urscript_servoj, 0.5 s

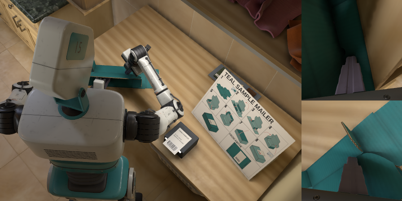R joints 36 22 -35 95 42 -92 85, 527 -117 46, 23 25 -94, -69 -64 -34, 0. L joints 47 18 -97 106 -13 -82 3, 479 -14 32, 84 -13 -53, -52 8 -85, 0. Torso joints 395. Base. Camera -417 -262 1430, 49 1 -87, 6 -100 2
servoj([0.6279, 0.3765, -0.6190, 1.6527, 0.7318, -1.6042, 1.4914]) # right
rq_move(255) # right
servoj([0.8284, 0.3119, -1.7004, 1.8565, -0.2312, -1.4392, 0.0453]) # left
rq_move(255) # left
set_torso([0.395])
set_base([0.000, 0.000, 0.0000])

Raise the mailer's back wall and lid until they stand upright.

servoj([0.6120, 0.3615, -0.6350, 1.6165, 0.7351, -1.5827, 1.4828]) # right
rq_move(254) # right
servoj([0.8309, 0.3140, -1.6928, 1.8502, -0.1889, -1.4206, 0.0322]) # left
rq_move(254) # left
set_torso([0.394])
set_base([0.000, 0.000, -0.0005])
